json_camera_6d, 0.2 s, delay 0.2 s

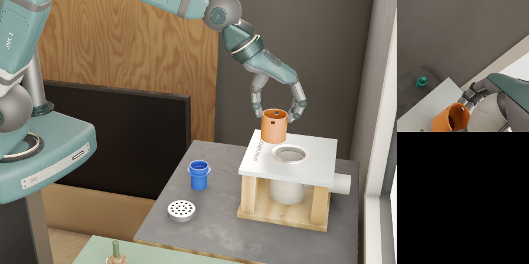R 156 -40 1055, 0 89 46, 98 8 -16, 46, tips 15 17 124, 22 78 125, 4 78 125. Camera 645, 0 -89 -46
{"arm": {"position": [0.156, -0.040, 1.055], "rotation": [0.178, -0.456, 0.872, 0.984, 0.085, -0.157], "gripper": 0.046, "thumb": [0.015, 0.017, 0.124], "index": [0.022, 0.078, 0.125], "middle": [0.004, 0.078, 0.125]}}

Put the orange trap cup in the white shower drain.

{"arm": {"position": [0.190, -0.024, 1.026], "rotation": [0.212, -0.454, 0.865, 0.977, 0.093, -0.191], "gripper": 0.031, "thumb": [0.016, 0.030, 0.122], "index": [0.021, 0.069, 0.124], "middle": [0.004, 0.073, 0.124]}}
